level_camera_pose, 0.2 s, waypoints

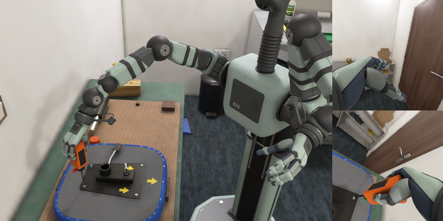R -290 746 787, -10 100 -2, -50 -7 -86, 36, tips 16 7 105, 17 56 105, 3 55 105, -10 55 102. L 241 522 532, -88 47 -7, 5 23 97, 81, tips 13 10 103, 18 -89 104, 3 -89 105, -11 -90 102. Base. Camera 992, 1 58 82, 100 -2 0
R428686447490600498450493414036t500500500i500500500m500500500r500500500 L560631383412547493505523597081t500500500i500500500m500500500r500500500 B500500500

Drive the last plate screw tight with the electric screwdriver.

R428684447490599498461494408022t499532494i499480492m501487495r500495498 L561631383412547493505523597081 B500500501
